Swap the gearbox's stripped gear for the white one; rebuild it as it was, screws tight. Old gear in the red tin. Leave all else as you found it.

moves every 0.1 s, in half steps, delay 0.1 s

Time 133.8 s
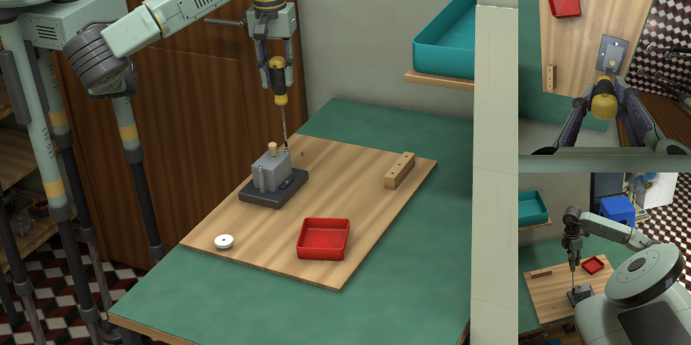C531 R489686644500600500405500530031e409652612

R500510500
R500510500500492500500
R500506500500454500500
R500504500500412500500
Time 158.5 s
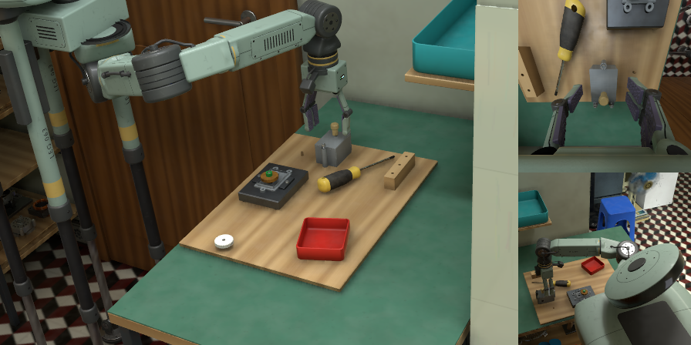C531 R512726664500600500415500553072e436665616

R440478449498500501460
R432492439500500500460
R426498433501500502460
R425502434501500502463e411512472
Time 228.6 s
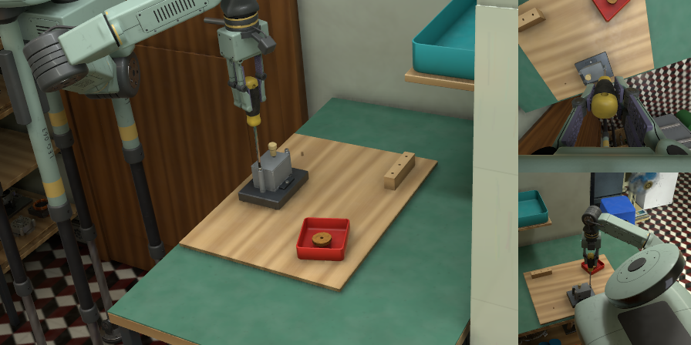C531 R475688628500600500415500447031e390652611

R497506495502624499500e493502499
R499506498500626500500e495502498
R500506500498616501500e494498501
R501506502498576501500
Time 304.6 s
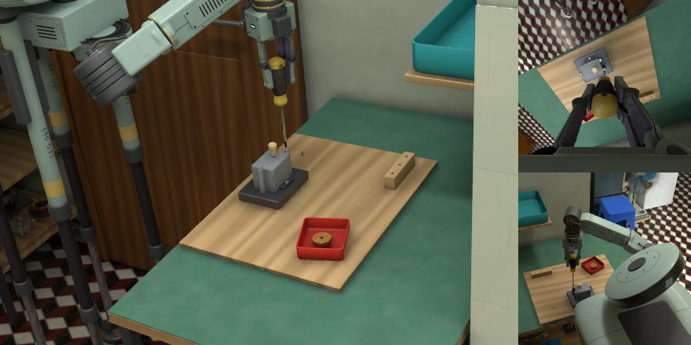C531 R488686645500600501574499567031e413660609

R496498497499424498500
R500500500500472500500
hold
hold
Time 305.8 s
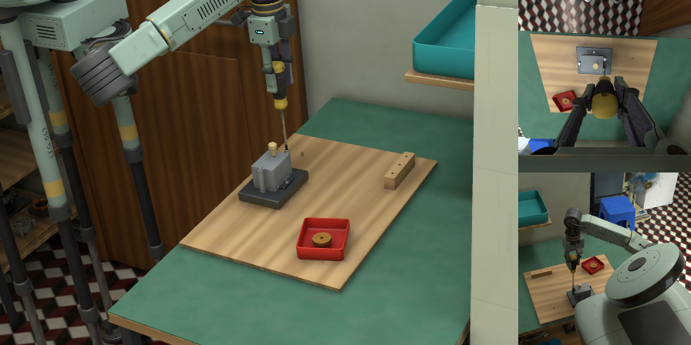C531 R488688644500600500558499582031e410658609

R505508502501624502500e489474513
R507508501501626502500e503498501
R507508501501624502500e510514494
R504508500500624500500e503508496
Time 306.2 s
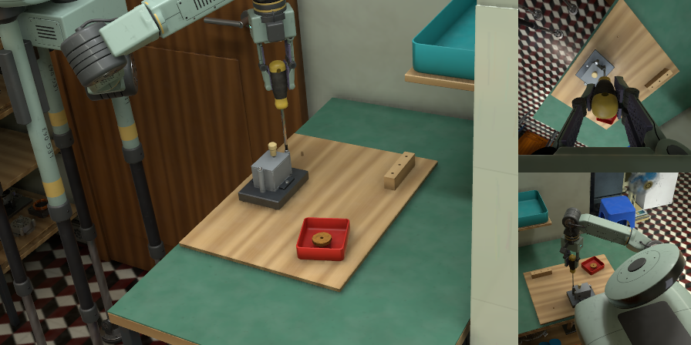C531 R489688645500600500600500506031e408651612

R503508496502626499500e499504498
R503508496502624499500e500508496
R501508497502624499500e503508496
R505508497501624502500e502502499
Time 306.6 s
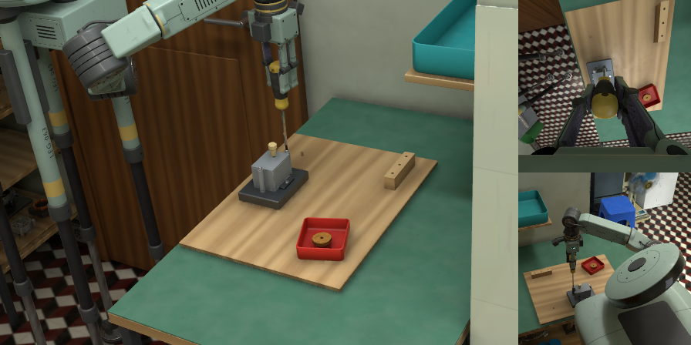C531 R489688644501600500568500426031e409652612

R502508495503624501500e501504497
R502508495503624501500e497498499
R499508498500626500500e493498499
R499508498500626500500e499504498
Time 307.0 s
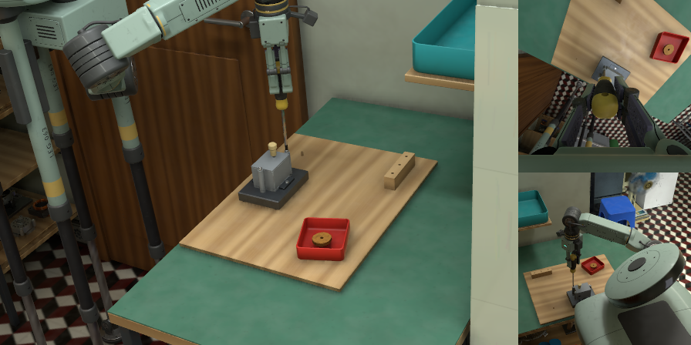C531 R490688643500600500486500401031e408652612

R499508498500622500500e495508496
R496508497502626499500e492502498
R497508499502626499500e494504497
R497508499502624499500e497508495
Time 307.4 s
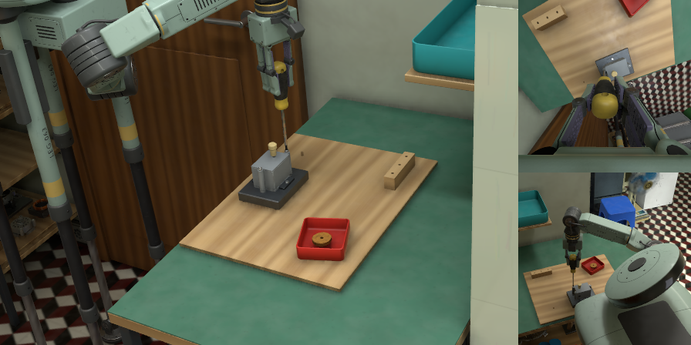C531 R489688643500600500414500450031e408651612

R496508500502624499500e493498499
R496508500502620499500e494502497
R501508502500574500500e500510496
R501508502500528500500
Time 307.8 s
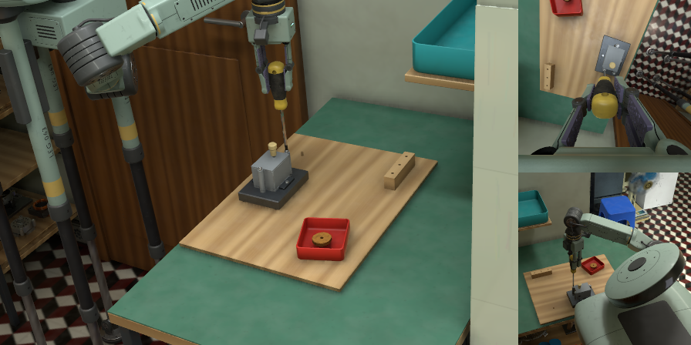C531 R488688643500600500406500535031e406651612

hold
hold
R502496499
R502488499
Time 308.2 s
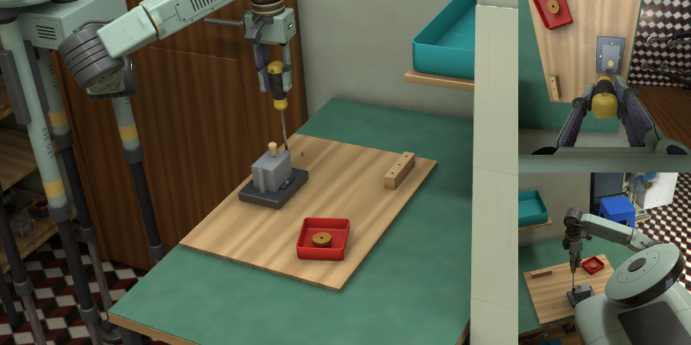C531 R488688643500600500411501546031e407651612

R501486502
R500490500500492500500
R502496499500450500500
R505500497500404500500
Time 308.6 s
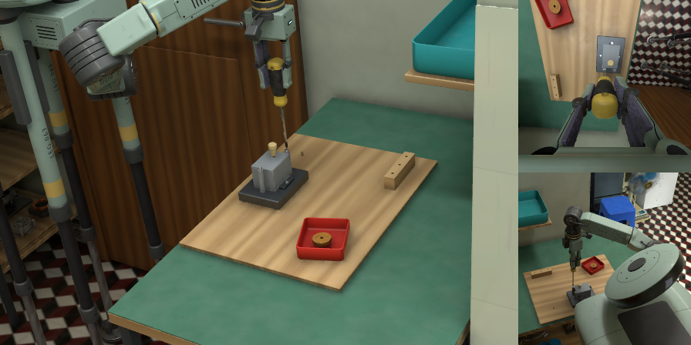C531 R488686643500600500410500544031e407651612

R505500497500382500500e534554479
R504500500500378500500e524532489
R504500500500376500500e511508499
R506500503498376501500e507502501
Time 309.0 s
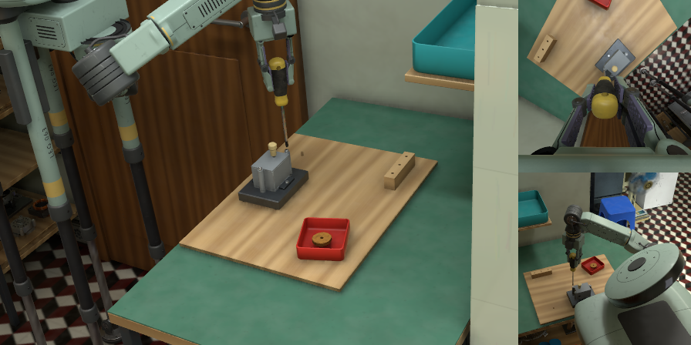C531 R489686643500600501405501470031e412659609

R502500503499376498500e505498502
R500500504499376498500e503500501
R502500503500378500500e503500501
R502500503500374500500e505500502
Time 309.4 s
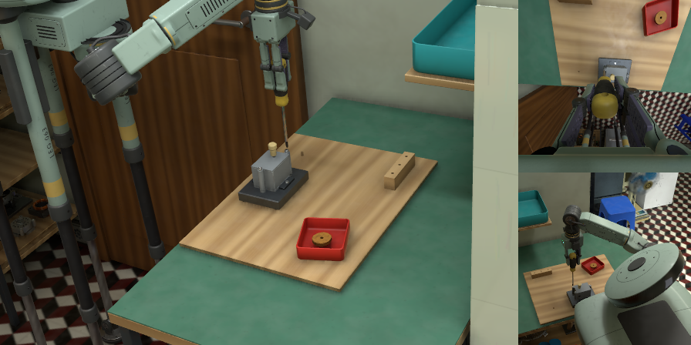C531 R490686643501600500463500407031e413659609

R500500504500378500500e504502500
R500498504500374500500e502502499
R500498504500374500500e503500501
R497500504500376500500e502502499
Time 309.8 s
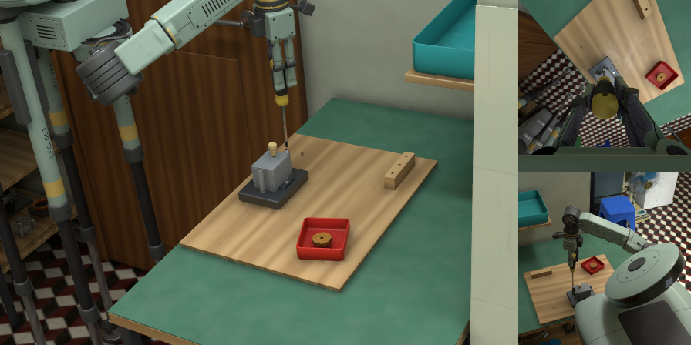C531 R490686644500600500550500413031e414660609

R493500504499378498500e496498500
R493500504499376498500e494494501
R496500500500376500500e496498500
R495500498500376500500e497500499
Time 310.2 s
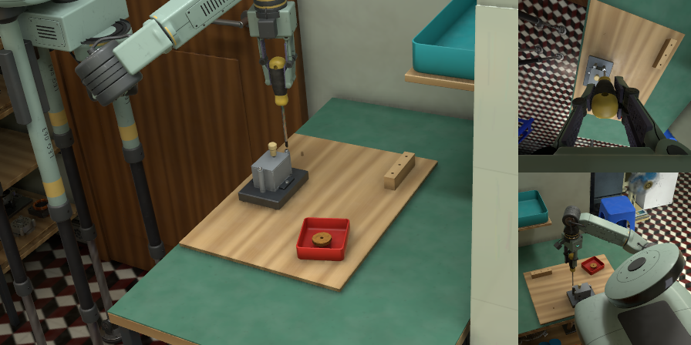C531 R489686645501600500599499485031e413659609

R495500498500378500500e494496501
R498498501498378501500e501506497
R497498499498378501500e501504497
R497500495500384500500e496502497
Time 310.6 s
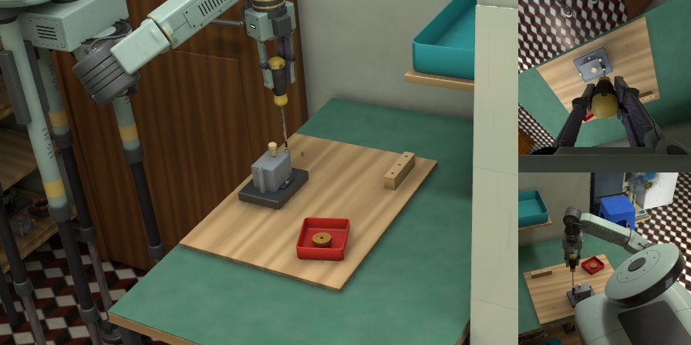C531 R488686645500600500574500567031e413660609

R498500497500424500500
R499500498500468500500
hold
R500500500
